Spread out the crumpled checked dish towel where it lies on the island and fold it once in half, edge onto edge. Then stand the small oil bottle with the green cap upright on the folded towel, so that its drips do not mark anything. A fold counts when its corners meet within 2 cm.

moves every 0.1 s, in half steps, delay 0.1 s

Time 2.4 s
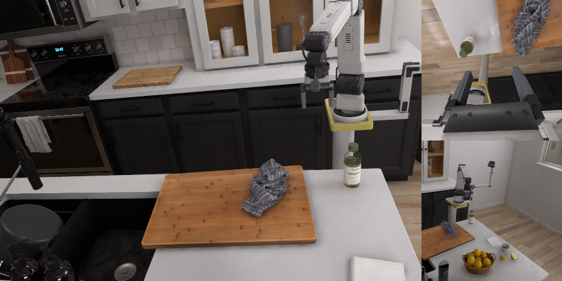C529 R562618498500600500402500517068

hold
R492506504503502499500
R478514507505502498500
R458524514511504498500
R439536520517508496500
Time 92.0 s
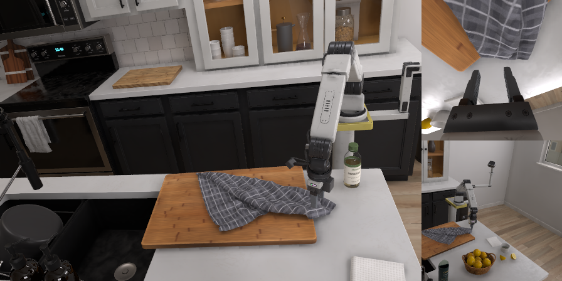C529 R550681463497600503558499581040

R455520507496472494500
R475528504499484497500
R490536503
R496536500
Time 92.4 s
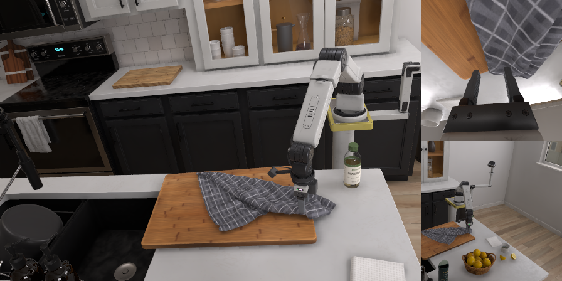C529 R542687464500600500542500591040

R500534500
R501526498498500499497
R502516501498498499500
R500506500500496500500
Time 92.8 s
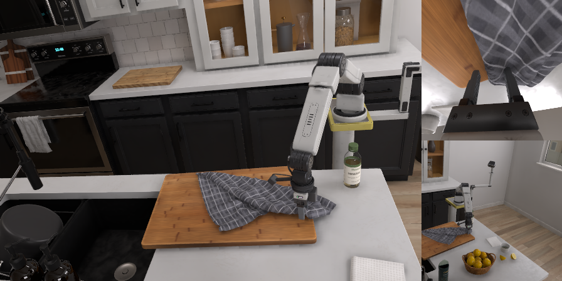C529 R542693464501600500542500591037

R500500500500500500497
hold
R500500500500500500497
hold
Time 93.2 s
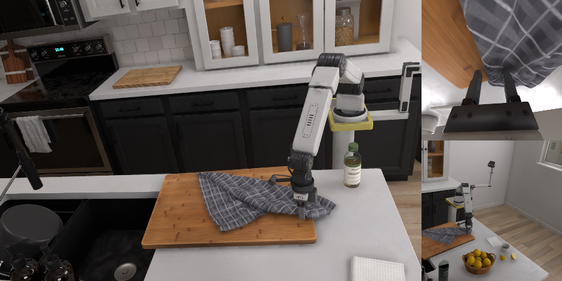C529 R542693464501600500542500591031

R500500500500500500497
R500498500500502500500
R500500500500500500497
hold
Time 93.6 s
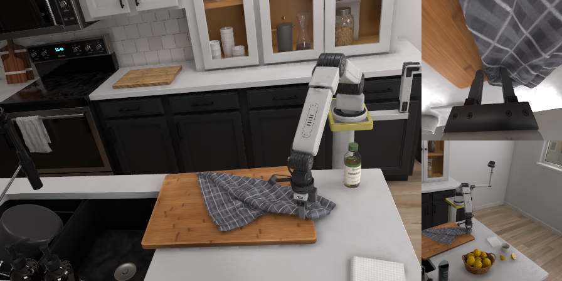C529 R542693464501600500542500591025

R500500500500500500497
R500496500500502500500
R500484500500502500497
R501470503
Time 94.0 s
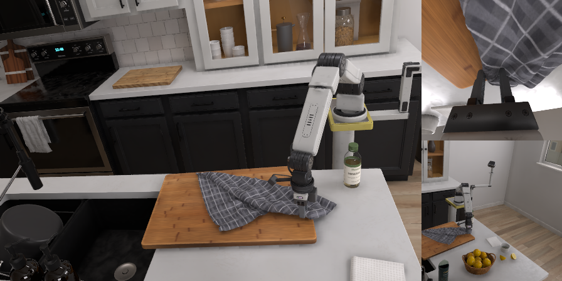C529 R542692464501600500542500591019

R502448505500500500497
R505428508500502500500
R507410511500506500497
R507404515500512500500
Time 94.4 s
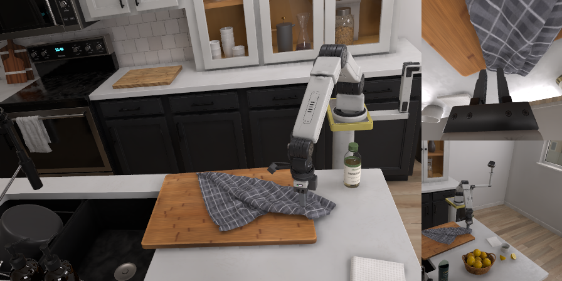C529 R543677466500600500544500590013

R507410515500514500497
R506422513502512501500
R505444510502510501497
R504464506500506500500
